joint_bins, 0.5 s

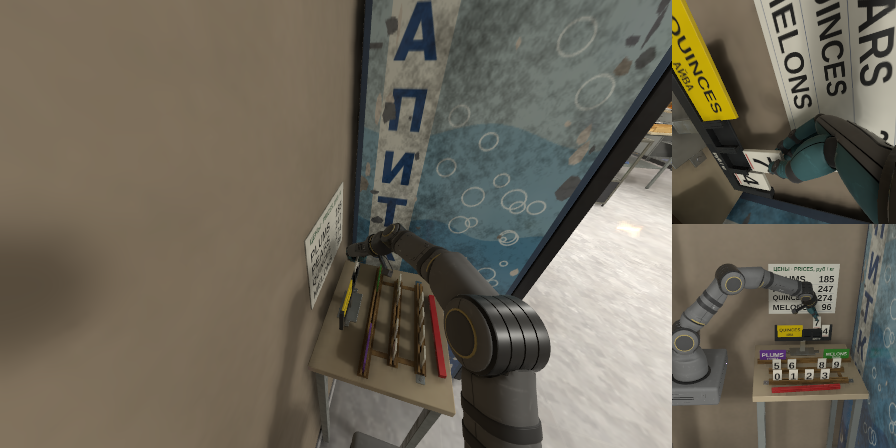R joints -11 34 13 79 38 37 -107, 576 275 182, 47 4 -88, -5 100 2, 2, tips 13 32 105, 18 47 105, 3 46 106. Torso joints 569. Base. Camera 25 184 709, 79 23 -57, 28 -96 0

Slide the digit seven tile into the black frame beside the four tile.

123 127 126 131 121 123 128 0 128 128 128 128 128 128 128 128 128 128 128 128 128
